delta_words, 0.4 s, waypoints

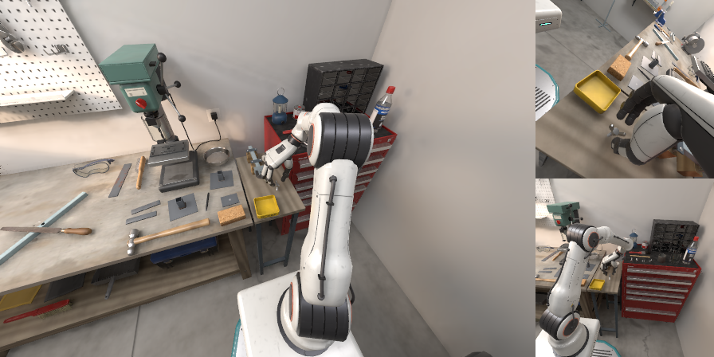R 47 613 590, 0 100 0, -93 0 -37, 37, tips 21 37 176, 34 95 178, 9 95 178, -14 58 85, -31 57 78. Base. Head -18 45. Camera 684, 0 71 70, 100 0 0

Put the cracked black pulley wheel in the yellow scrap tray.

R left 49 up 14 near 8 ccw 4 open 31t500485500i500516500m500516500r500499508l501498505 B500500500 E499500
